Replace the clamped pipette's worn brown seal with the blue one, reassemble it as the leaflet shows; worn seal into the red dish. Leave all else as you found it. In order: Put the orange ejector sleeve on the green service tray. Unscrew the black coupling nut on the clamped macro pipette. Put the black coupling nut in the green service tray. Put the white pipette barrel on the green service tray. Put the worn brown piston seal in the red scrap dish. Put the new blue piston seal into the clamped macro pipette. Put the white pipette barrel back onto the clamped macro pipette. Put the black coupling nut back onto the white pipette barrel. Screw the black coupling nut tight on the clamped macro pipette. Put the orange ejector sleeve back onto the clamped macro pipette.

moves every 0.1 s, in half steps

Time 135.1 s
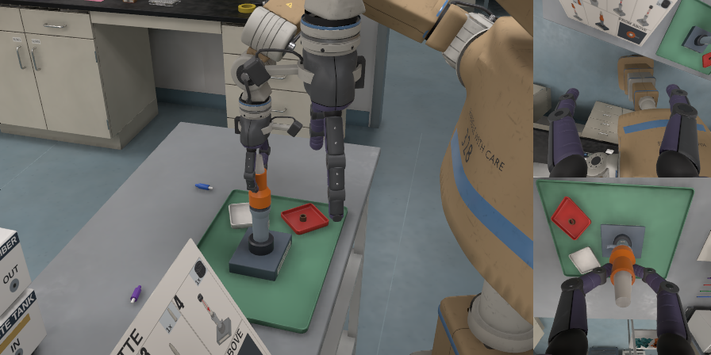C532 R491660507500600500471500404023t500480645i500520646e528568541 L514590400500600500492500600126t500575646i500426647e574530385

R504496499
hold
R504500499
R502506499
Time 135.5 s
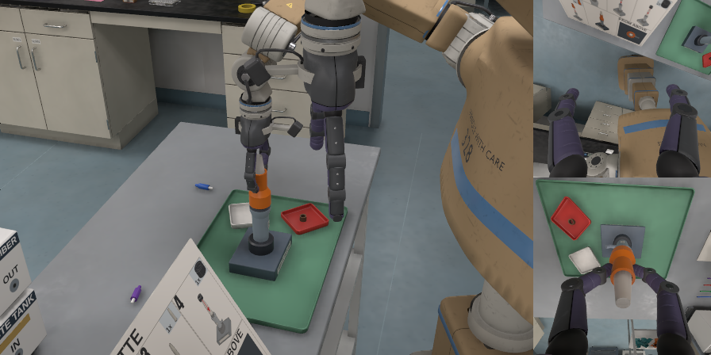C532 R491660506500600500471500404023t500480645i500520646e528568541 L514590400500600500492500600126t500575646i500426647e574530385

R502510499
R502508499
R504508499
R504510499t500520492i500471487
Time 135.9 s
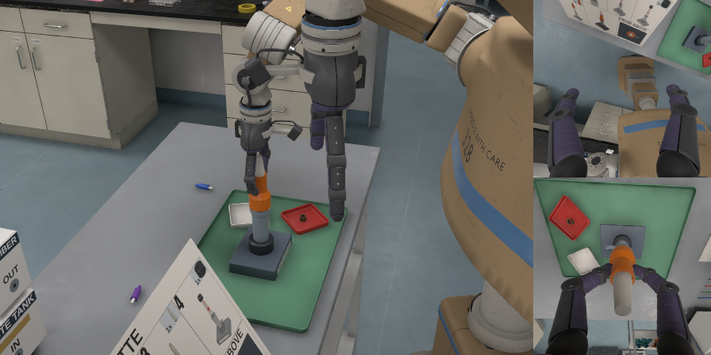C532 R491662506500600500471500404022t500480645i500520646e528569541 L514590400500600500492500600126t500575646i500426647e574530385

R504514499t500523489i500467483
R502518499t500527487i500463480
R504520499t500529484i500459476
R504522500t500532482i500456472
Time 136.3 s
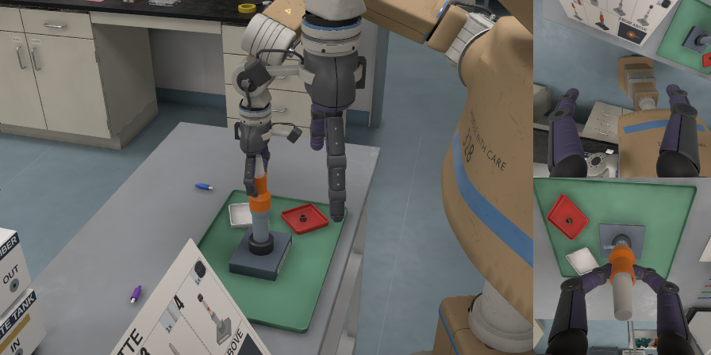C532 R490663506500600500471500404021t500481645i500519645e527570541 L514590400500600500492500600126t500575646i500426647e573530385

R505524502t500533481i500454470
R502498499500500500500
R504498500
hold
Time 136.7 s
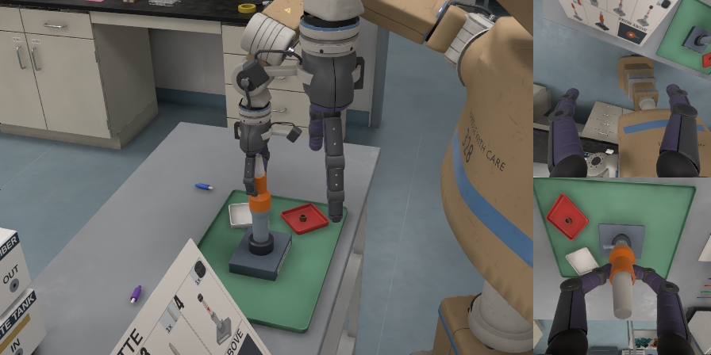C532 R490663506500600499471499404021t500481644i500518645e527570541 L513590400501600500492500600126t500575646i500426647e573531385

hold
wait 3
R506498500502500499500
R506496500
Re494510496
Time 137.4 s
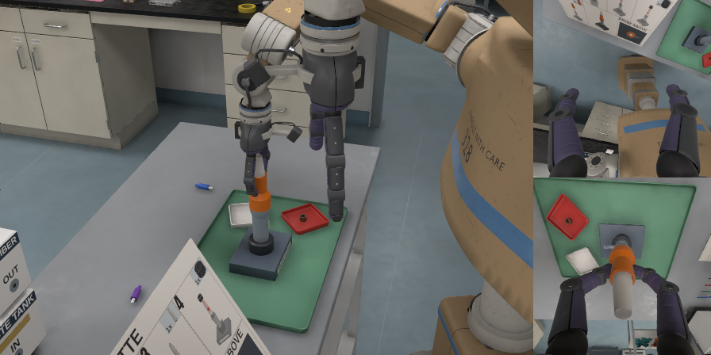C532 R490663506500600500471499404021t500481644i500518645e528570541 L513590400500600500492500600126t500575646i500426647e574530385

R506494500502500499500
R506492500
R506490500
hold
R504496499500500500500
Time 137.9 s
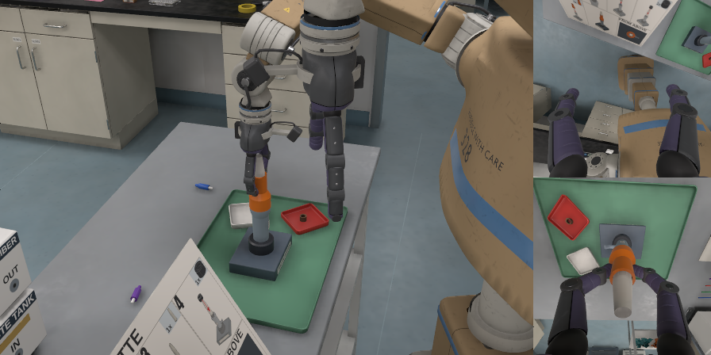C532 R491663506500600500471500404021t500481644i500519645e527571542 L513590400500600500492500600126t500575646i500426647e574530385

hold
hold
hold
hold
hold
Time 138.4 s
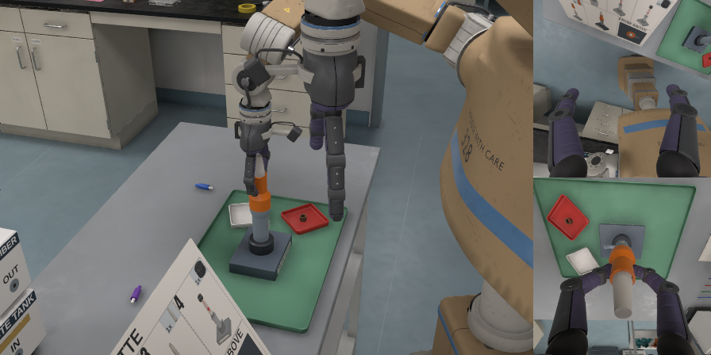C532 R491663506500600499471499404021t500481644i500519645e527571542 L513590400500600500492500600126t500575646i500426647e574530385

R506496500502500499500t500529485i500459476
Rt500513495i500481493
Rt500499500i500500501
Rt500497500i500502500
Rt500496500i500504500
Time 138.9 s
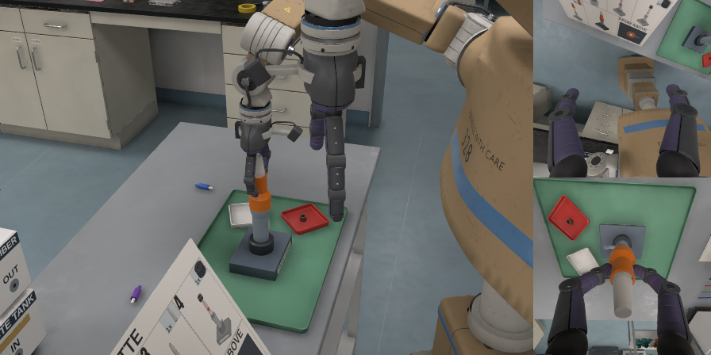C532 R491663506500600500471500404026t500479645i500521646e527571542 L514590400500600500492500600126t500575646i500426647e574530385

Rt500485500i500515500
Rt500483501i500519500
Rt500487501i500515501
Rt500495501i500506501
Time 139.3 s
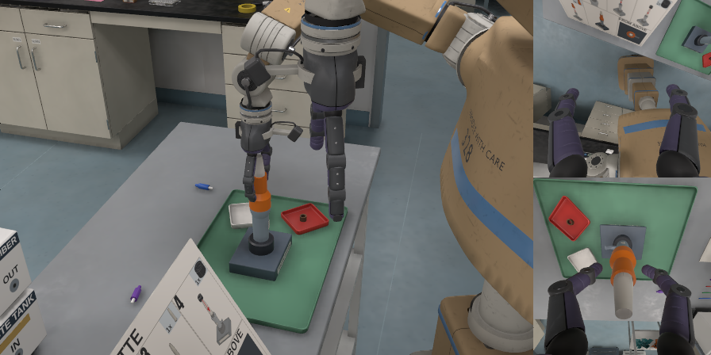C532 R491663506500600500471500404060t500462646i500538646e527571542 L514590400500600500492500600126t500575646i500426647e574530385

hold
Ri500499500
R504496499
hold
R504496499
R506496498
R519488494
R539478489
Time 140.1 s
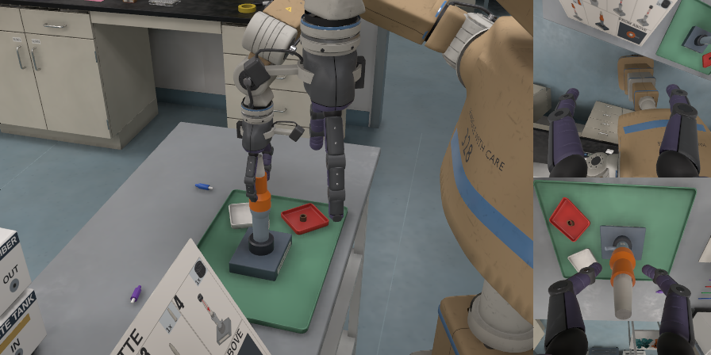C532 R492662506500600500471500404060t500462646i500538647e528570542 L513590400500600500492500600126t500575646i500426647e574530385

R561464486502500499500
R576450487
R587438495
R587434506e539458534
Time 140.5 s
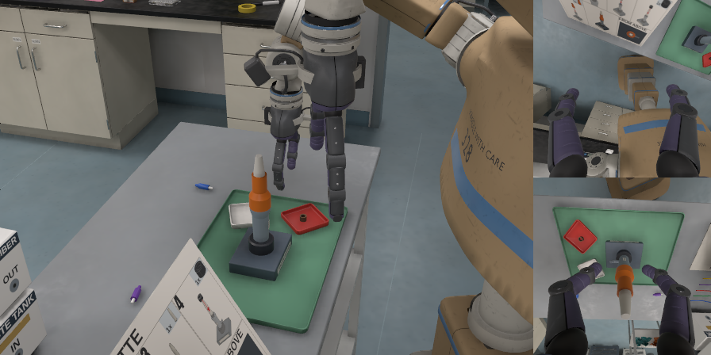C532 R507653504499600501471501404060t500462646i500538647e533564548 L514590400500600500492500600126t500575646i500426647e574530385

R582434512e546458533
R579434514e554450528
R568444514e550456523
R553456509e537470517
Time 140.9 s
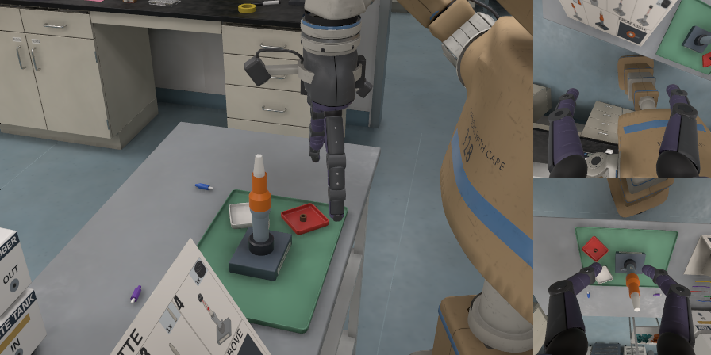C532 R523640507499600501471501404060t500462646i500538647e544554555 L514590400500600500492500600126t500575646i500426647e574530385

R534474504
hold
hold
hold
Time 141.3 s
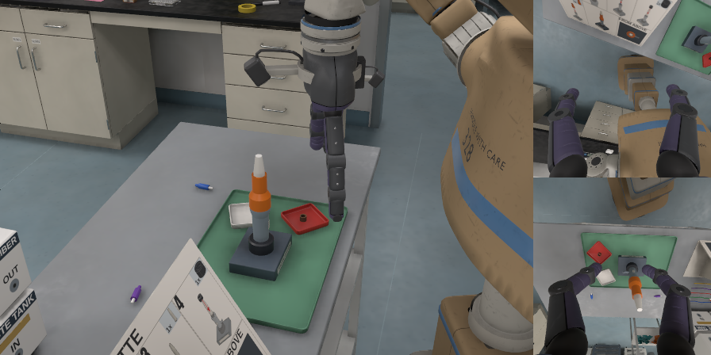C532 R526637508500600501471501404060t500462646i500538647e547552556 L513590400500600500492500600126t500575646i500426647e573530385

R504496499
hold
hold
hold
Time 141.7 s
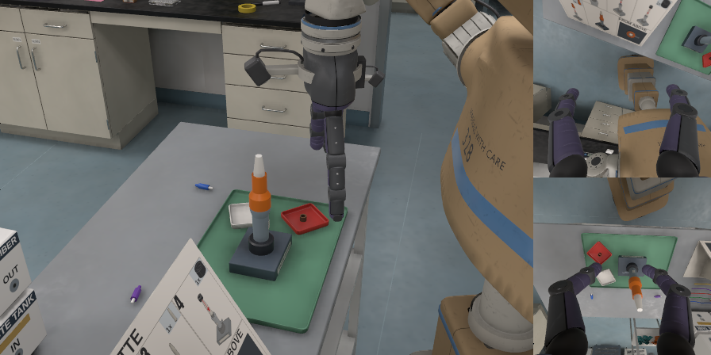C532 R527637508500600501471501404060t500462646i500538647e547552556 L514590400500600500492500600126t500575646i500426647e573530385

hold
hold
hold
hold
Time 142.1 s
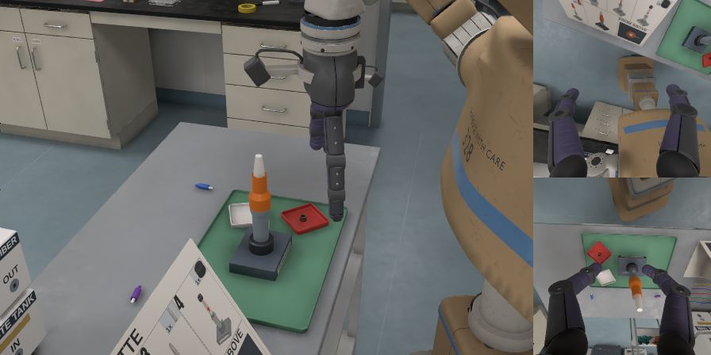C532 R527637508501600501471501404060t500462646i500538647e547552556 L514590400500600500492500600126t500575646i500426647e573530385

hold
hold
hold
hold
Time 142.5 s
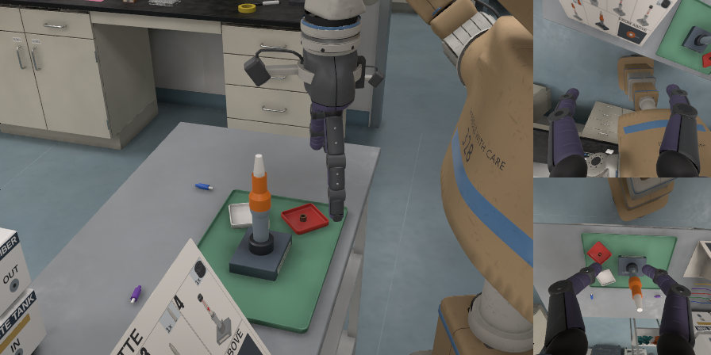C532 R527637508501600501471501404060t500462646i500538647e547552556 L514590400500600500492500600126t500575646i500426647e573530385

done
